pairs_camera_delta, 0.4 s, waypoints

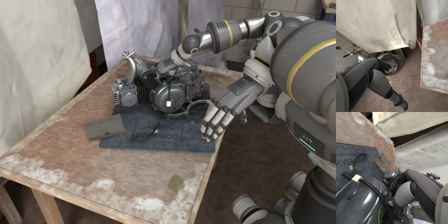R -17 -129 1116, -8 55 83, -97 15 -20, 7, tips 11 24 104, 15 52 105, 5 37 56, -8 35 50, -19 33 46. L 116 29 551, 0 81 59, 92 -24 33, 81, tips 13 10 103, 18 -89 104, 3 -90 105, -11 -90 102, -24 -88 86. Camera 739, 0 -81 -59

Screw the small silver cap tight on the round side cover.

R: position x=+0 y=-1 z=+2 rotation rx=-0.1 ry=-23.1 rz=-16.8 grip=+5 thumb thumb_x=+0 thumb_y=-4 thumb_z=+1 index index_x=-1 index_y=+1 index_z=+0 middle middle_x=+0 middle_y=+0 middle_z=+4 ring ring_x=+0 ring_y=+0 ring_z=+1 little little_x=+1 little_y=-1 little_z=+2 | L: position x=+0 y=+0 z=+0
